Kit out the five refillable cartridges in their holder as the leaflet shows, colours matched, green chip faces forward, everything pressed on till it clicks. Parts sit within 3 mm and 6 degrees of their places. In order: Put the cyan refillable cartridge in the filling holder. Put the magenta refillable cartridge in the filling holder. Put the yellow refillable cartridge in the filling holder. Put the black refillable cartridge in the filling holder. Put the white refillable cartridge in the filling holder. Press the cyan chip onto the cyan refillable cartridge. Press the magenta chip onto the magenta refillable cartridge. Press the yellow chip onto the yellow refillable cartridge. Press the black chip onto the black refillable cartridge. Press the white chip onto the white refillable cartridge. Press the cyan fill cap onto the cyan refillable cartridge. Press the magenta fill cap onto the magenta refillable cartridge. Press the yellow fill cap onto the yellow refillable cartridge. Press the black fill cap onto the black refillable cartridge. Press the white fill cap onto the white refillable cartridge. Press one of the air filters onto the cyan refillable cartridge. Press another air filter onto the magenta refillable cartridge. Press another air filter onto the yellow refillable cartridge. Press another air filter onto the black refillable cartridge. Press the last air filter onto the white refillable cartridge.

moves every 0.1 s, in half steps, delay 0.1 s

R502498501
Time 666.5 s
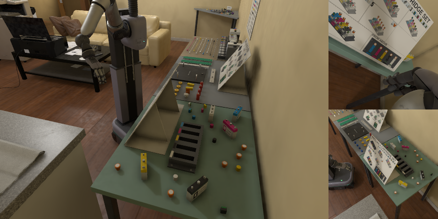C534 R418613494500600500568500427081t513490603i518589604m503590605r489590602e425522560

R502492501
R502478501e500482500
R502460501e500464500
R502444501e500448500
R500438503e500442500
R500444503e498444499
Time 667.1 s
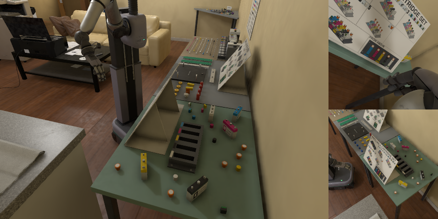C534 R418608494500600500568500427081t513490603i518589604m503590605r489590602e425517560

R500458503e495456496
hold
R502490501
hold
hold
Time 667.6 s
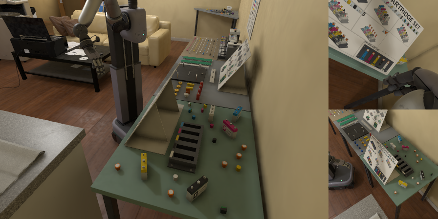C534 R418601494500600500568500427081t513490603i518589604m503590605r489590602e425510560

hold
Rr500499500
Ri501500500m501500500r500485501
Ri502500500r501459492
Rm502500500r502447467
Rr502463457
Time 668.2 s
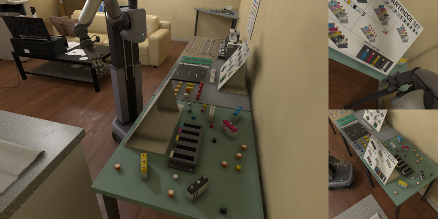C534 R418600494500600500568500427081t513490603i519589604m504590605r490560600e425509560

Rr502485466
hold
Rr500499494
Rr500500496
hold
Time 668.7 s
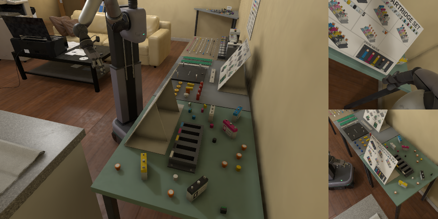C534 R418600494500600500568500427081t513489603i520589604m505590605r492533559e425509560

R500498506503504500500
R498498509507508501500e502498501
R494498513513514500500e503498503
R490498518517518501500e502496504
R486498522523526501500e503496505
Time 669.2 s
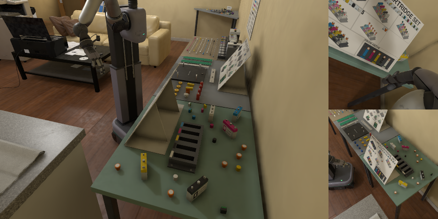C534 R417600495500600505564503424081t513489603i520589604m505590605r492534556e425509561

R482496524526532504500e505494507
R478494526529538506500e506494508
R475492526530544507500e508492509
R471490528531550510500e508492512
R467488527529558512500e510492513
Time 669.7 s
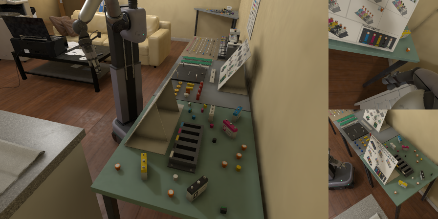C534 R413600500501597523544521413081t513489603i520589604m505590605r492534556e426508562

R461484525525564514500e511490515
R458480522521568518500e511490515
R453478518517570520500e511490515
R450474515510574522500e510490516
R447472510505574522500e511490518
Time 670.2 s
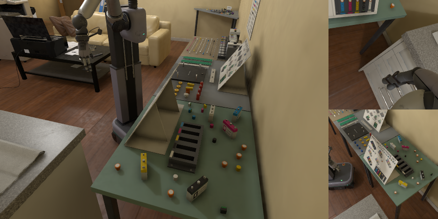C534 R405596505505592538499538407081t513489603i520589604m505590605r492534556e428506565

R445468506498574524500e511490518
R446466502492574525500e513492516
R447462497485570524500e511492518
R449460496481566523500e510492516
R453458494478562520500e510492516
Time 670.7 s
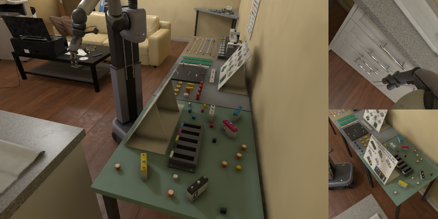C534 R394590506508595531449531420081t513489603i520589604m505590605r492534556e430504569

R455458494476556519500e510492513
R460460492475550518500e508494512
R464462490474544515500e507494511
R468464491476538513500e507496511
R475468492478532510500e506496508
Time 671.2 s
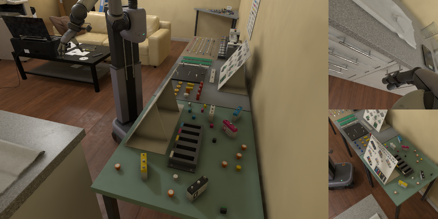C534 R386583503505599515422513439081t513489603i520589604m505590605r492534556e432502572

R480472493479526509500e505498507
R485478496484518507500e503498505
R491484498489512504500
hold
hold
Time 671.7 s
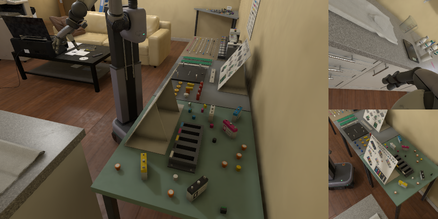C534 R381578501500600501412501453081t513489603i520589604m505590605r492534556e433502573

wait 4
R503498503
hold
hold
B500499501
B500496505
B500491511
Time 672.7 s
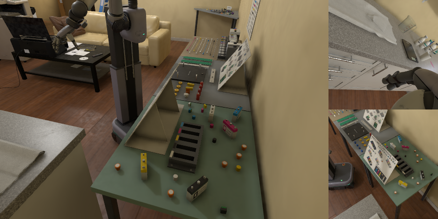C534 R381578501500600500412500453081t513489603i520589604m505590605r492534556e433502573

B500485518
R500500500 B500479525
B500474532
B500469538
B500465544
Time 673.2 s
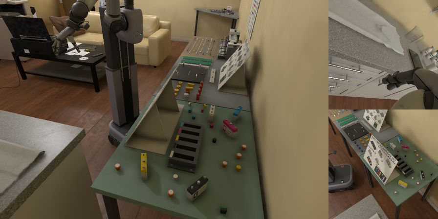C534 R387578489500600500416500445081t513489603i520589604m505590605r492534556e432502567

B501460549
B502455554
B502451560
B502448565
B502445568
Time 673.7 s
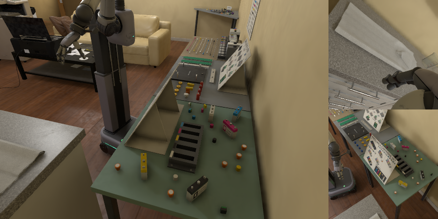C534 R404578463500600500430501429081t513489603i520589604m505590605r492534556e432502550

B502441572
B503438576
B503436578
B503435580
B503434582
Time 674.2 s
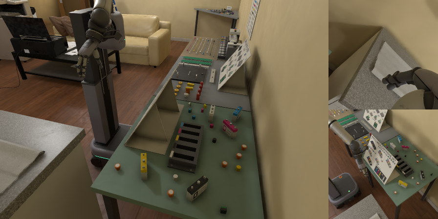C534 R435578435500600501453501412081t513489603i520589604m505590605r492534556e437502526

B504433583
B504432583
B504432583
B503433583
B503434582
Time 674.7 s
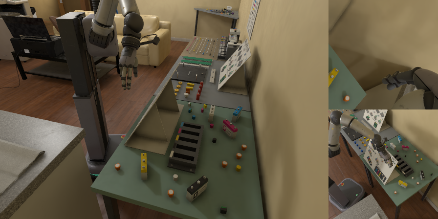C534 R473578416500600501479501402081t513489603i520589604m505590605r492534556e451502502

B503435580
B503437578
B503439575
B503442572
B503445568
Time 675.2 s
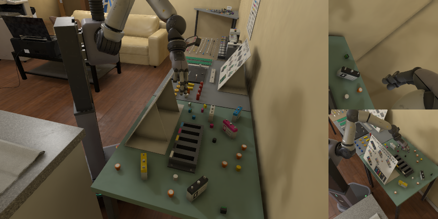C534 R522578409500600501513501401081t513489603i520589604m505590605r492534556e471501485

B502448564
B501452559
B501456554
B501460548
B501465543
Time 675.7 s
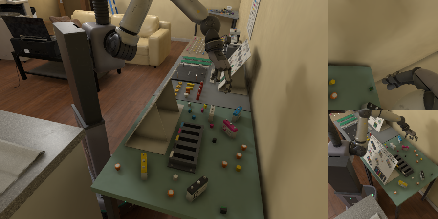C534 R553578413500600500533501406081t513489603i520589604m505590605r492534556e489501476

B500470537
B500475531
B500480524
B500486517
B500492511
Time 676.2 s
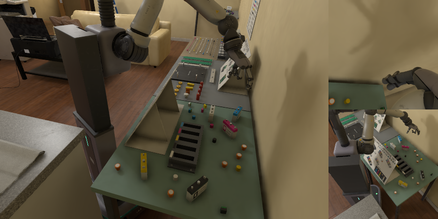C534 R573578419500600500546501411081t513489603i520589604m505590605r492534556e500501472

hold
hold
hold
hold
hold
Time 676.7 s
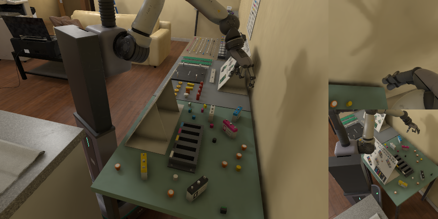C534 R574578421500600500547500412081t513489603i520589604m505590605r492534556e502501472

hold
hold
hold
E493501
E473504
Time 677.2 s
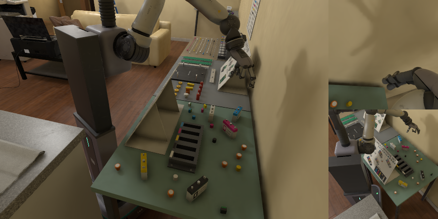C534 R574578420500600500547501412081t513489603i520589604m505590605r492534556e502502472

E443509
E410515
E382519
E362522
E353523
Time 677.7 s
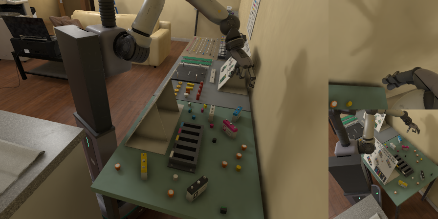C534 R574578420500600500547501412081t513489603i520589604m505590605r492534556e502502472

E356523
E371521
E395517
E428512
hold
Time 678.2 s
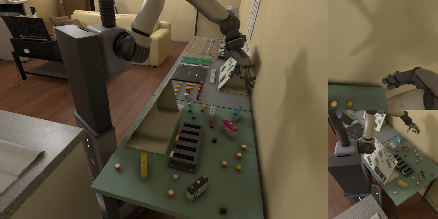C534 R574578420500600500547501412081t513489603i520589604m505590605r492534556e502502472

hold
hold
hold
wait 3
R511522524500494500500t500507501i500490501m500493500
R524546548500488500500t500512501i500485501m500488500
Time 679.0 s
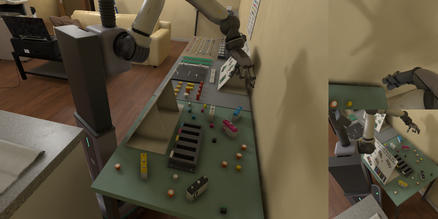C534 R574578420500600500547501412081t513489603i520589604m505590605r492534556e502502472

R541574573500482500500t500513501i500487500m500488500
R551592593500478500500t500512500i500489500m500488500
R557602603500474500500t500512500i500495500m500488500
R557606608499472498500t500506500i500495500m500493500
R556608609499472498500t500505500i500496500m500495500
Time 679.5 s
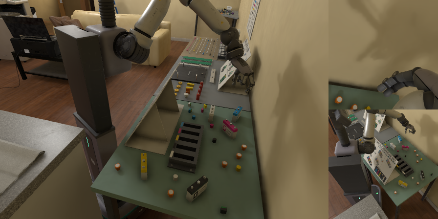C534 R582592434499600500557500418052t513507605i520570605m505572605r492534556e510508478

R556610609502474499500t500504500i500498500r500500499
R557610608502474499500t501515498i500493499m500493498r500500498
R557610608502474499500t500503500i500498500m500497500r500500499
R555612604502474499500t500498500m500500501r500500501
R553614599502474499500i500502501m500502501
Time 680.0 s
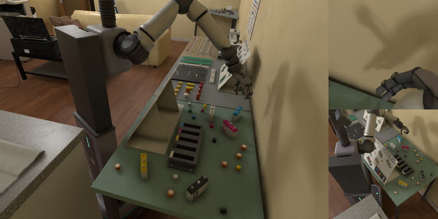C534 R593612453500600500570500429034t513518604i520564605m505564604r492534555e522523489

R539608579502480499500i500501500
R527596556501486497500
R513564532
R505534513499496498500
hold
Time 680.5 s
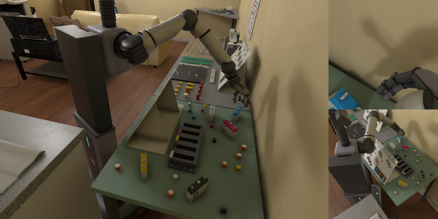C534 R603634470500600500580500440040t513513604i520566605m505566605r492534556e529540495

R498502501500498500500
hold
hold
R497512499t500504500i500496500m500495500
R496526497t500505500i500495500
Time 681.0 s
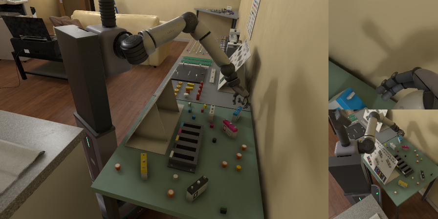C534 R603636471500600500581500441040t513513604i520566605m505566605r492534556e529542496

R495540496t500505500i500495500m500495500
R496544497t500504500i500495500m500495500
R496544497t500504500i500495500m500495500
R497536499t500504500i500495500m500495500
R497522499t500504500i500495500m500495500
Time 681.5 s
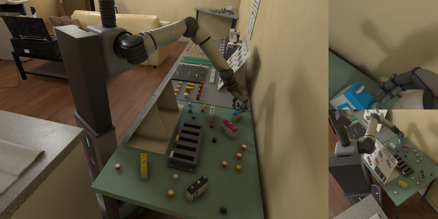C534 R603644470500600500581500441027t513519604i520558605m505558605r492534556e531548496

Rt500504500i500495500m500495500
Rt500504500i500495500m500494500
Rt500503499i500499499m500498499
Rt500510497i499496498m500496497r500500498
Rt501517494i499494497m499493496
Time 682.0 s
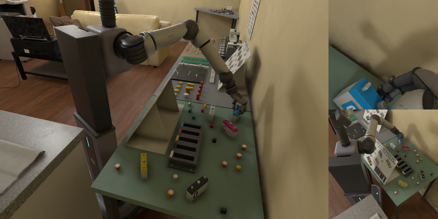C534 R603646470500600500581500441019t513521605i520553606m506553606r492534556e531550496

Rt501519494i499492497m499492496r500500497
Ri499492498m499491497
Rt501517495r500500498
Rr500500498
Rr500500498
hold
R498494501r500500498
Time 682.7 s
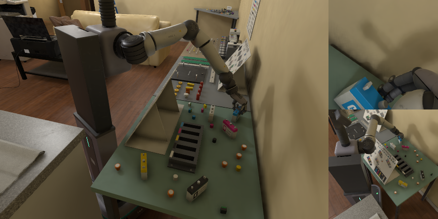C534 R603647470500600500581500441017t513523604i520553605m505553605r492534551e531550496

R498466501
R498434501
R493406499502496499500r500501498
R484394495500488500500
R461410483500468500500
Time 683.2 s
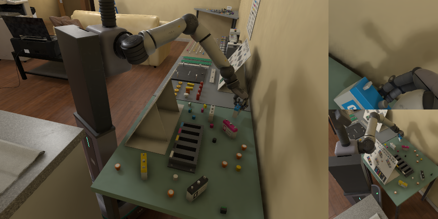C534 R603637470500600500581500442017t513523604i520553605m505553605r492534548e530544496

R437436473500446500500
R414466465500430500500r499501499
R404484462500420500500e485426419
R399494462500416500500e488440413
R397500466501416502500e492452404
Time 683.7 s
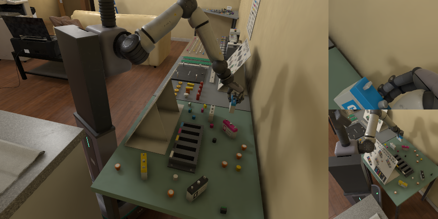C534 R589626463501600499598499479017t513523604i520553605m505553605r491536547e525525485

R397502466501416502500e493462396
R397502466501416502500e493472396
R397502463503414501500e492480404
R397502463503414501500e494488414
R396502461501414502500
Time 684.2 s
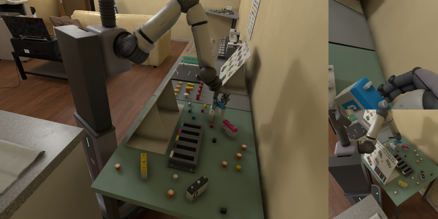C534 R569627456501600500593499537017t513523604i520553605m505553605r491536547e523517467

R396502461501416502500
R397502459499416503500
R400504459498416501500
R402512458498416501500
R410524461498422501500
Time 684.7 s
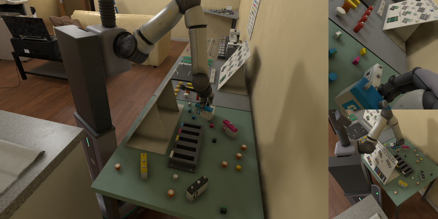C534 R549627448501600500556499583017t513523604i520553605m505553605r491536547e523517456

R432542469498442501500e525540463
R459554479498464501500e525544459
R478546489
hold
R496508500500498500500
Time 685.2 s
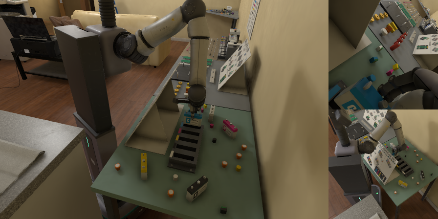C534 R538636443501600500527500596017t513523604i520553605m505553605r491536547e527524449

hold
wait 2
R501500502
hold
R501502502
R502504499502498499500
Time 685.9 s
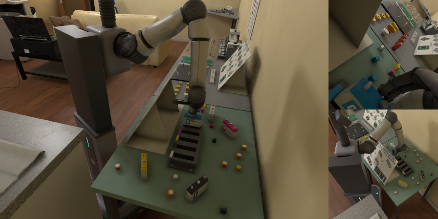C534 R538637443501600500527500596017t513523604i520553605m505553605r491536547e528525448

R503510498
R502514499
R500520500
R498522501
R498524501
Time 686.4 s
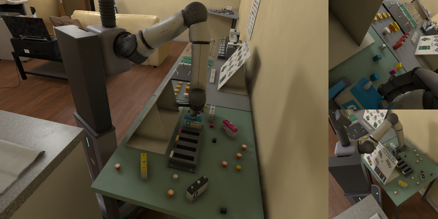C534 R539639443501600501526499597017t513523604i520553605m505553605r491536547e529527446

R498524501
R500522500500500500500
R498520501
R499514503
hold
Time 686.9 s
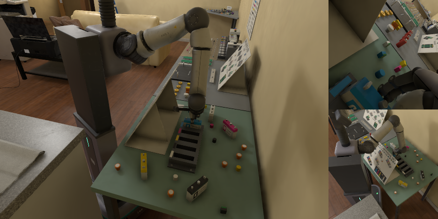C534 R539644443501600501526498597017t513523604i520553605m505553605r491536547e530531443

hold
hold
R498498501t500513496i499493498m500493497
R498494501t500504499i500498499m500498499
R498492501t500499500i500501500m500501500
R501484502t500498500i500502500m500502500
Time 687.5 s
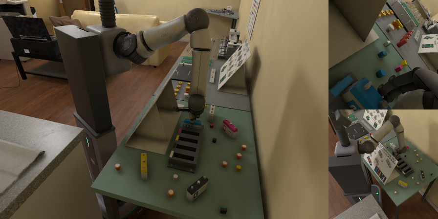C534 R539644443501600501526498597018t513523604i519553605m505553605r491536547e530532443

R501466502500502500500t500497500i500503500m500503500
R508446502500506500500t500496500i500504500m500504500
R538438499500522500500t500491500i500510500m500511500r500499504
R572442494498542501500t500493500i500509500e482462526
R604456493498560501500r500499504
